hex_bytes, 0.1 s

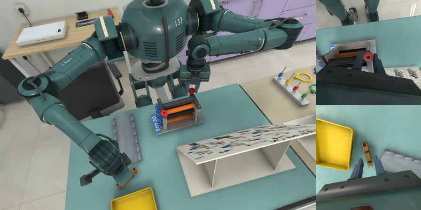R -166 594 138, -1 100 0, -70 0 71, 31. L 112 515 464, 0 100 0, 100 0 -9, 26. Base. Camera 661, -6 80 60, 100 7 0

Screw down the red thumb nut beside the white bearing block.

800800800800800800B8F80080080080080195DCAC800800800
